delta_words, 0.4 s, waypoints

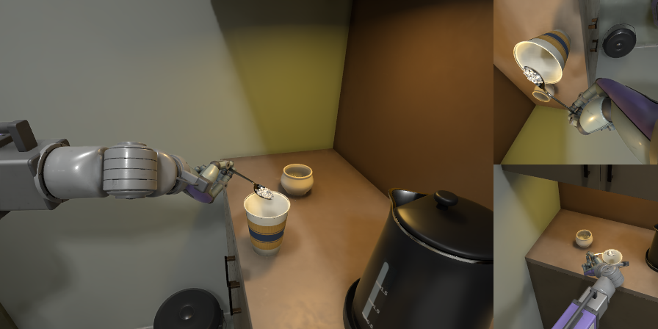R -44 269 500, 58 -10 81, -7 98 17, 0, tips 14 41 121, 23 52 120, 6 52 122, -8 29 64, -17 31 56. Camera 422, -1 46 89, 100 2 0

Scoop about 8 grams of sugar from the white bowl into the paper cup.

R right 5 up 20 near 3 tipaway 14 cw 2 tipleft 10 open 1t501512495i499493497m500495498r500500499l501500501
